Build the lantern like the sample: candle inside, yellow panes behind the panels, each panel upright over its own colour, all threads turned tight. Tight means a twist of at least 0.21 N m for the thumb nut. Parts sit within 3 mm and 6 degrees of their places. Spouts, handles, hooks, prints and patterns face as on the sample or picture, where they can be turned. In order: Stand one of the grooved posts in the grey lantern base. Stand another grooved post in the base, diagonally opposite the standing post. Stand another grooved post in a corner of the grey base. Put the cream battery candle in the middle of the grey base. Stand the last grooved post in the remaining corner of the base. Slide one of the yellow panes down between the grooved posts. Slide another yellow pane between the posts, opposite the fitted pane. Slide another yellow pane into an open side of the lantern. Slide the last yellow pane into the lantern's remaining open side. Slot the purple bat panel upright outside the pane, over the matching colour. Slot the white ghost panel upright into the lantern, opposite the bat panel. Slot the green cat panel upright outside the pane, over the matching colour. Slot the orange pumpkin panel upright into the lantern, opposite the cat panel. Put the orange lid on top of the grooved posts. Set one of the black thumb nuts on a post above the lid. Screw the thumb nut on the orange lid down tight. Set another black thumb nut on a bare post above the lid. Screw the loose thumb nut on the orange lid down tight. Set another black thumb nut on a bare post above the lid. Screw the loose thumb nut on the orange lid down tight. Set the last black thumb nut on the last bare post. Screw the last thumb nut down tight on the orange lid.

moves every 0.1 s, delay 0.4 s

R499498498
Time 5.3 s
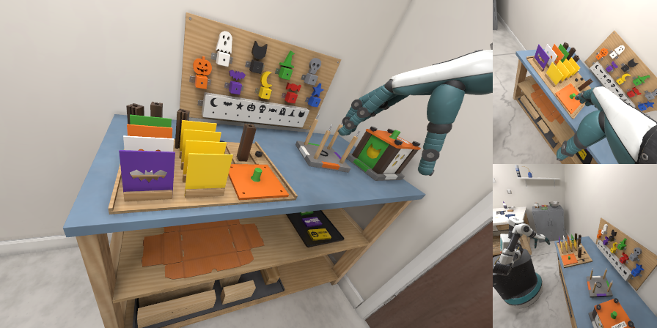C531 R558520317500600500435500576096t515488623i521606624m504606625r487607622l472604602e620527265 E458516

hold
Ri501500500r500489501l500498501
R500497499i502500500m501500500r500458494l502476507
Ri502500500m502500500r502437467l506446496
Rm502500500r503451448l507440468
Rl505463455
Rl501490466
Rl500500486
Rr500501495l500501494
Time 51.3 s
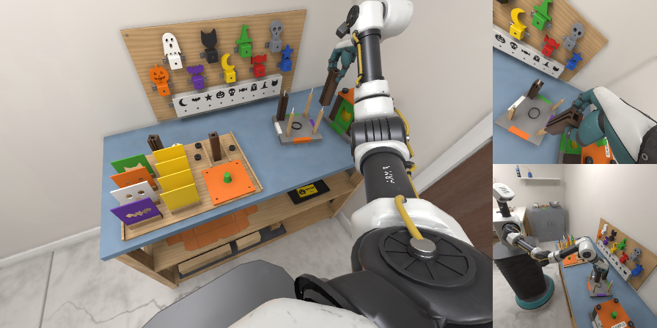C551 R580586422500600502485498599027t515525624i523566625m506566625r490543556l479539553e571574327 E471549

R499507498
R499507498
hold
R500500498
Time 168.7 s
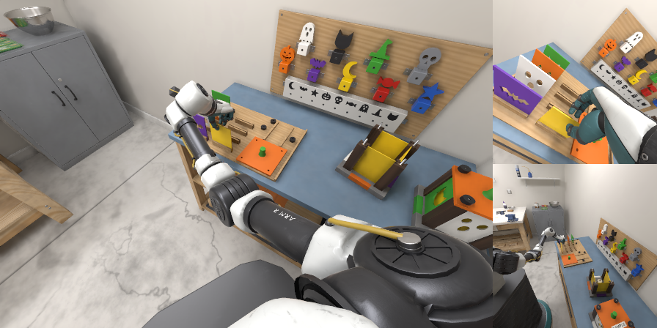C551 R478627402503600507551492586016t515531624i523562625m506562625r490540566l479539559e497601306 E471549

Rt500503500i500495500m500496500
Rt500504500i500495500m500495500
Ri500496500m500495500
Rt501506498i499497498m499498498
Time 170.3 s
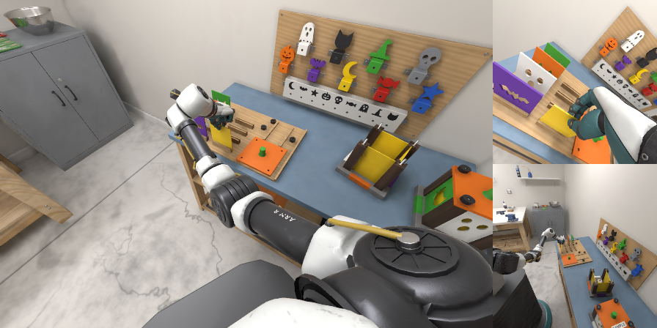C551 R478627402504600507551492586000t516540623i525552625m507552624r490540560l480538554e497600306 E471549

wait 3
R500489498
R500480498
R499471499
R499468499
R500470499
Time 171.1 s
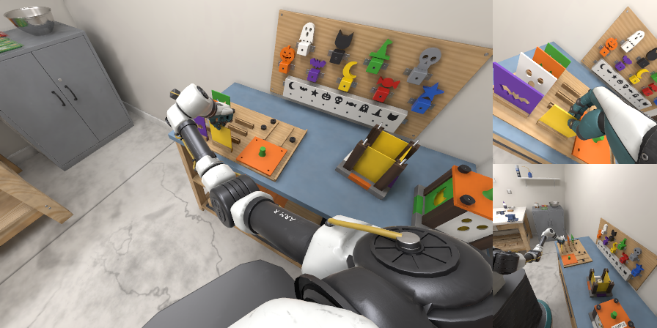C551 R478626402504600507551492586000t516540623i524552625m507552624r490540560l480538554e496600306 E471549

R500478498
R500487498
hold
hold
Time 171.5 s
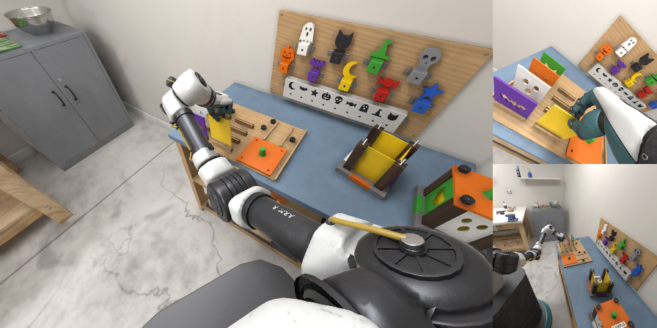C551 R478615402503600508551492586000t516540623i524552625m507552624r490540560l480538554e495596308 E471549

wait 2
B500500496
B501498482
B502496464
B503494449
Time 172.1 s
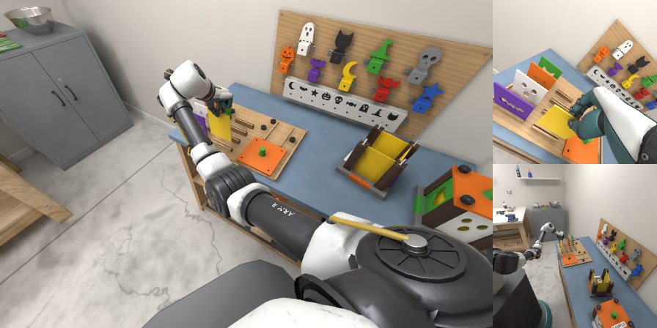C551 R478612402503600507551492586000t516540623i524552625m507552624r490540560l480538554e494595309 E471549

B503494441
B503493439
B502494445
B502495457
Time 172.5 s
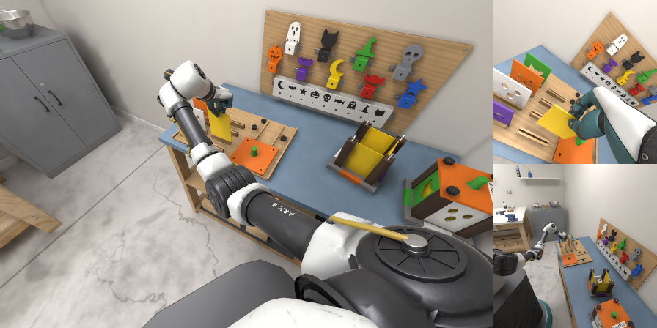C551 R478612402504600507551492586000t516540623i524552625m507552624r490540560l480538554e495595309 E471549

B501498475
hold
hold
hold
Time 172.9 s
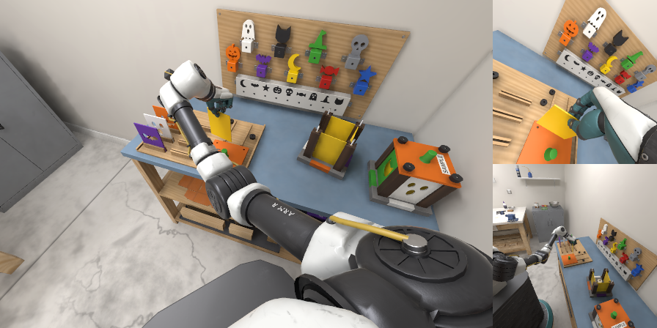C551 R478612402503600507551492586000t516540623i524552625m507552624r490540560l480538554e494595308 E471549

hold
hold
hold
hold
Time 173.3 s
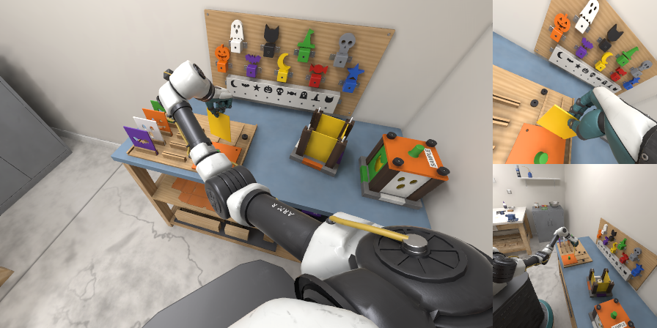C551 R477612402503600507551492586000t516540623i524552625m507552624r490540560l480538554e495595309 E471549

hold
R500487498
R503477499500498500500
R514472499500493500500
R526476499500487500500
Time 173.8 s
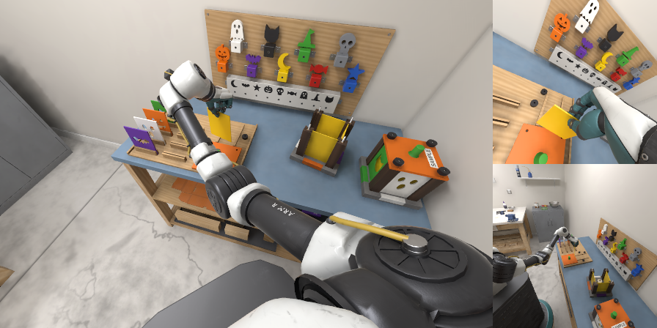C551 R478612402503600507551492586000t516540623i524552625m507552624r490540560l480538554e494595309 E471549

R535482500500483500500
R538486500500482500500
R539488500500481500500
R537488500500481500500
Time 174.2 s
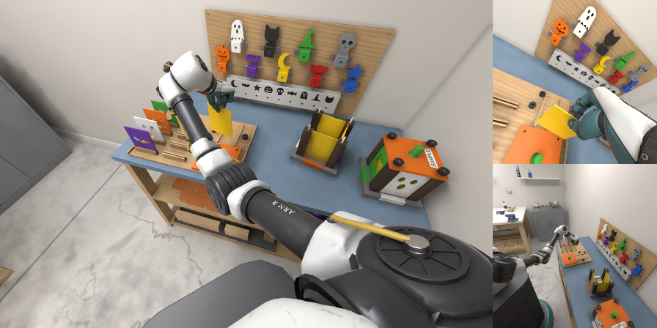C551 R482604402503600508545492589000t516540623i524552625m507552624r490540560l480538554e498596311 E471549

R537487500500481500500
R537487500500481500500
R538488500500481500500
R537488500500481500500
